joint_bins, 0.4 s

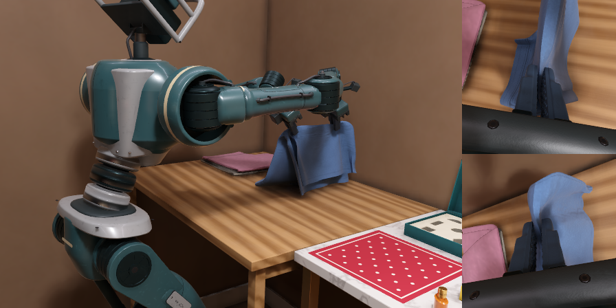R joints 94 22 -89 60 -99 59 55, 709 -110 978, 56 23 -80, -14 -92 -36, 8. L joints 81 -6 -74 84 34 -107 59, 528 -80 977, 66 15 -73, -13 -94 -31, 6. Torso joints 323. Base. Camera -562 -1023 1227, 64 73 -23, 75 -66 2

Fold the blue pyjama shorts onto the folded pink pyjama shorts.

132 124 133 127 129 126 136 12 141 136 127 134 138 121 121 11 130 128 128 128
